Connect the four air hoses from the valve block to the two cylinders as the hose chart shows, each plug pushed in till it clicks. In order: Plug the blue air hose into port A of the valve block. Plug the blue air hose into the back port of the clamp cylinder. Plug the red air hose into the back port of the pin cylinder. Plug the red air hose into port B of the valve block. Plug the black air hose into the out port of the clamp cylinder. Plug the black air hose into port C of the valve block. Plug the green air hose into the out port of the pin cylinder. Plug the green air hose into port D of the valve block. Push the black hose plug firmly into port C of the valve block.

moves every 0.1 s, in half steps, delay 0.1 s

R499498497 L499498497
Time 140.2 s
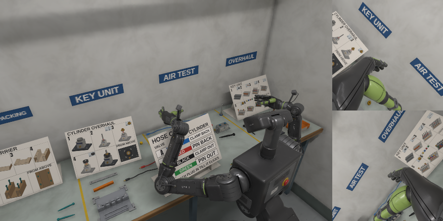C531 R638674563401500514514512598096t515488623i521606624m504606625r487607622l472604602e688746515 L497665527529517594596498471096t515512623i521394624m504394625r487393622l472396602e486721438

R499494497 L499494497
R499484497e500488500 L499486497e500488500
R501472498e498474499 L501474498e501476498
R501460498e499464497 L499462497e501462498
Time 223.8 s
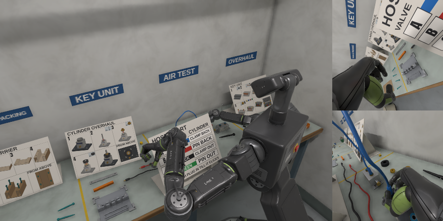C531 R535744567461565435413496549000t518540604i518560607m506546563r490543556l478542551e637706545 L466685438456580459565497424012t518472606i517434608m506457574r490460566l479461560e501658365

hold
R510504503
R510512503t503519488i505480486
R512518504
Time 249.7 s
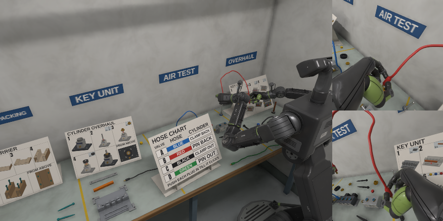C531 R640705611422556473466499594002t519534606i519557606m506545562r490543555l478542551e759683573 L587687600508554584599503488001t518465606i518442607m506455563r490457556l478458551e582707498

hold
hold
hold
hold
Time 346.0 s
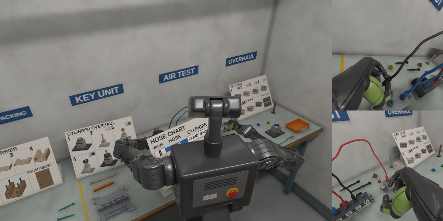C531 R588724559439565545546483587012t517528606i517566608m506544574r490540566l478539559e642698448 L487737554579550535537505407002t517465606i519443607m507455562r490457556l478458551e432681451

L499494468500498498500t501490495e478502482
L497498468498496498500t501491496i502509494
L491500469
L489504469498496500500
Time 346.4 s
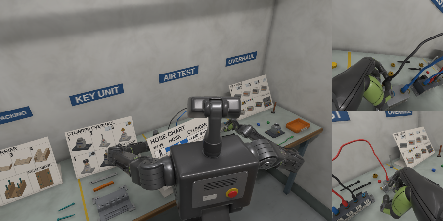C531 R588724559439565545546483587012t517528606i517566608m506544574r490540566l478539559e642698448 L485737548579549537540504409002t517465606i519443607m507455562r490457556l478458551e427678449

L494502478
L497496490
hold
L500496498
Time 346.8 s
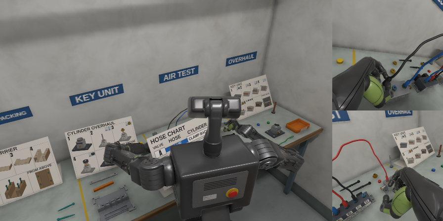C531 R588724559439565545546483587012t517528606i517566608m506544574r490540566l478539559e642698448 L484737545578550538542503409002t517465606i519443607m507455562r490457556l478458551e426676448

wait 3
L500496498
hold
hold
L516498503
L535498507502500502500
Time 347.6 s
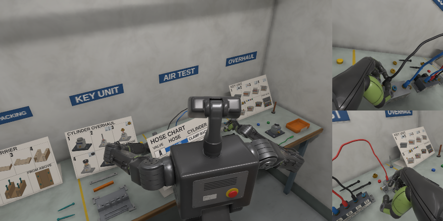C531 R588724559439565545546483587012t517528606i517566608m506544574r490540566l478539559e642698448 L485737546578550537541503409002t517465606i519443607m507455562r490457556l478458551e427676449

L545498508
L543500506500498502500
L533502507
L523506508
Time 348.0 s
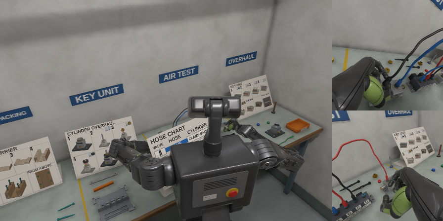C531 R588724559439565545546483587012t517528606i517566608m506544574r490540566l478539559e642698448 L494738548578550538542504409002t517465606i519443607m507455562r490457556l478458551e433674455

L511508505
L504508504
L502506502
L502504502
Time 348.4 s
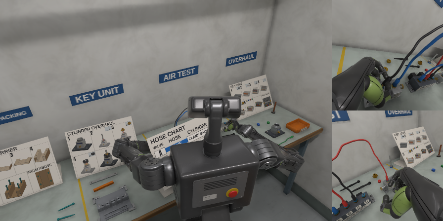C531 R588724559439565545546483587012t517528606i517566608m506544574r490540566l478539559e642698448 L496740549578550538542504409002t517465606i519443607m507455562r490457556l478458551e435677456

L500504504
L500504502
L500504500
L498502498
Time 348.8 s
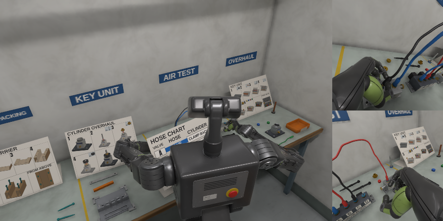C531 R588724559439565545546483587012t517528606i517566608m506544574r490540566l478539559e642698448 L496741550577550538542504409002t517465606i519443607m507455562r490457556l478458551e436678456

L495502494
L491502491
L489504491t500489495i502511493
L487506491t501487493i503513491
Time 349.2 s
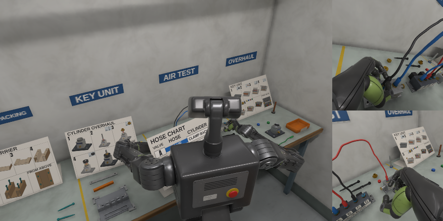C531 R588724559439565545546483587012t517528606i517566608m506544574r490540566l478539559e642698448 L496741550578550538542504409002t518465606i519443607m507455562r490457556l478458551e436679455

Lt501484492i503515490
L493508493t501482490i504516489
Lt501480488i504518487
Lt501479487i504519486
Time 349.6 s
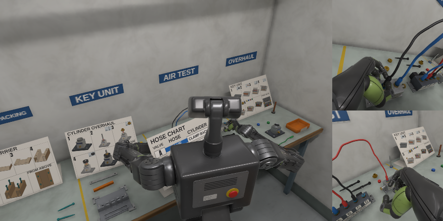C531 R588724559439565545546483587012t517528606i517566608m506544574r490540566l478539559e642698448 L495742550578550539542504409001t519465606i519443607m507455562r490457556l478458551e435680455

hold
hold
hold
hold
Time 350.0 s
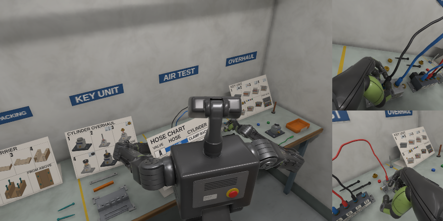C531 R588724559439565545546483587012t517528606i517566608m506544574r490540566l478539559e642698448 L495742550578550539542504409001t519465606i519443607m507455562r490457556l478458551e435680455

L495508492
L495512488
L495514484
L495516484
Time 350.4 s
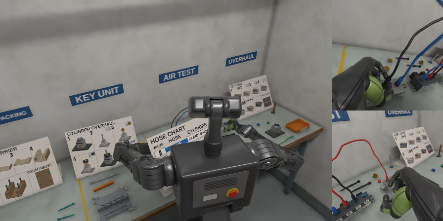C531 R588724559439565545546483587012t517528606i517566608m506544574r490540566l478539559e642698448 L494743549577550539542505410001t519465606i519442607m507455562r490457556l478458551e435680454

L497516486
L497516486498500500500
L497518486
L499518488
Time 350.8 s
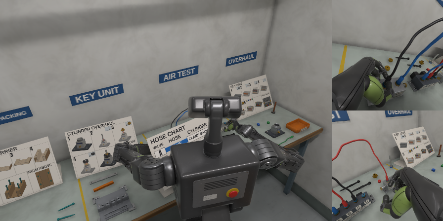C531 R588724559439565545546483587012t517528606i517566608m506544574r490540566l478539559e642698448 L494743549577549540543505410001t520464606i519442607m507455562r490457556l478458551e435681454

L499518488
L499518488
L499520488t498480487
hold
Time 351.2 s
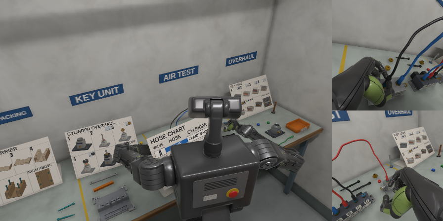C531 R588724559439565545546483587012t517528606i517566608m506544574r490540566l478539559e642698448 L494744549577549540543505410001t521464606i519442607m507455562r490457556l478458551e435682454

L499516488
L499516488
L499518488
hold
